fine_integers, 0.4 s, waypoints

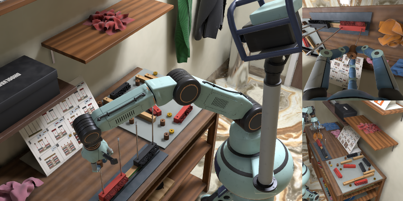R 531 260 261, 0 -32 -95, 86 49 -16, 22, tips 0 -19 146, 15 9 146, -18 10 146. Base. Camera 220 1181 1289, 10 -78 -61, -99 -12 -1
53146,25997,26066,14538,25685,-4116,2168,0,-1870,14631,1523,883,14636,-1783,953,14633,0,0,0

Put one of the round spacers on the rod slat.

53112,26099,18600,13978,24729,-5936,671,0,-1556,14505,1218,653,14523,-1323,827,14417,-23,14,0
